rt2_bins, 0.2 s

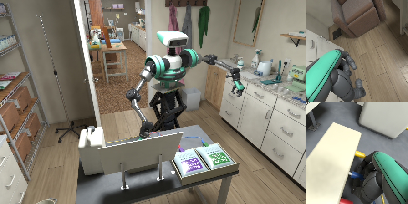R 410 -620 833, 35 3 -94, -43 -89 -19, 1, tips 16 35 105, 18 57 108, 6 45 63, -10 43 57, -22 41 52. L 445 402 1007, -17 3 -98, -97 17 17, 14, tips 18 -26 106, 17 -68 108, 6 -43 75, -10 -40 66, -22 -39 59. Base. Camera 1246 -1104 1754, -72 52 -46, 59 81 -2

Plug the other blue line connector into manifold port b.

0 131 127 128 128 129 115 255 128 128 128 128 128 128 128 128 128 128 128 128 128 129 127 128 128 128 128 128 128 217 128 128 128 128 128 128 128 128 128 128 128 128 128 128 128 128 128 128
